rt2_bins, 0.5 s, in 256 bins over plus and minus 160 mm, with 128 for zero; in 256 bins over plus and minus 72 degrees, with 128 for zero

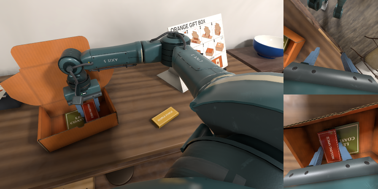R 481 -170 42, 0 0 -100, 30 95 0, 49. L 427 146 137, -6 -2 -100, -9 100 -2, 70. Base. Head -45 42. Camera 88 -59 447, 53 -52 -67, -71 -71 0

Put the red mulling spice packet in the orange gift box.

0 128 128 125 128 128 128 107 128 128 128 128 128 128 93 128 128 128 128 128
